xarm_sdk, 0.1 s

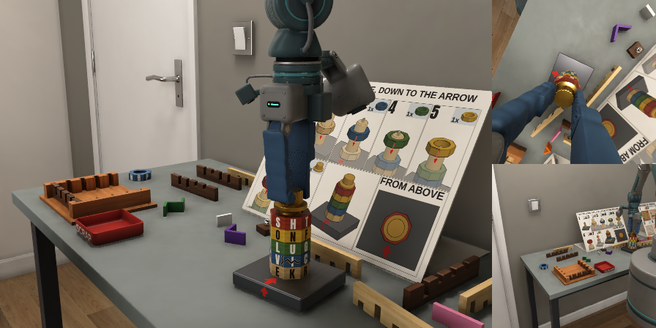R 615 -26 138, 1 -1 -100, 71 71 0, 31. Base. Camera 421 -677 340, 18 95 -24, 98 -19 0
arm.set_servo_cartesian([614.6, -26.0, 138.0, 179.8, 0.7, 135.0])
arm.set_gripper_position(293)
base.move(0.0, 0.0, 0.0)

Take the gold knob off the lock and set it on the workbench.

arm.set_servo_cartesian([609.0, -23.1, 139.8, 180.4, 0.1, 160.5])
arm.set_gripper_position(0)
base.move(0.1, 0.2, 0.0)
